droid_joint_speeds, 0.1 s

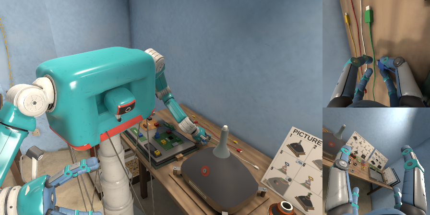R joints 10 43 23 115 109 -66 50, 439 -319 454, 53 84 -7, 85 -53 1, 126, tips 0 -73 123, 72 0 123, 0 72 123, -72 0 123. L joints -24 37 -19 112 -20 -83 150, 216 518 16, 20 68 -70, 55 -67 -50, 27, tips 0 20 124, 19 0 124, 0 -20 124, -20 0 124. Torso joints 512. Base. Camera 742 -454 801, -59 65 -47, 74 67 0

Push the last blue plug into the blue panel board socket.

[0.02, 0.02, 0.00, 0.01, 0.00, 0.01, 0.03, 0.00, 0.000, 0.000, 0.000, 0.000, 0.000, 0.000, 0.000, 0.000, 0.000, 0.000, 0.000, 0.000, 0.03, 0.05, -0.05, -0.03, 0.03, 0.00, 0.06, 0.94, 0.000, -0.066, -0.056, -0.103, 0.000, -0.089, 0.000, 0.102, -0.084, 0.105, 0.000, -0.091, -0.009, 0.000, 0.000, 0.00]
